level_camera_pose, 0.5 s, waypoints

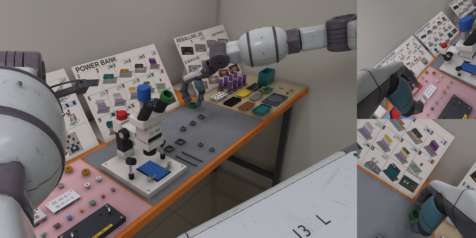R 55 572 1253, 0 100 0, -75 0 66, 43, tips 21 26 153, 30 90 154, 6 90 154. L -297 384 565, 0 100 0, 49 0 -87, 42, tips 21 -27 153, 30 -89 155, 6 -89 154. Base. Camera 608, -1 47 88, 100 2 0
R514643563500600500425500566043t500500500i500500500m500500500 L426596391500600500549500413042t500500500i500500500m500500500 B500500500

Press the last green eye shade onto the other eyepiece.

R514647563500600500425500566042t501501500i500499500m500499500
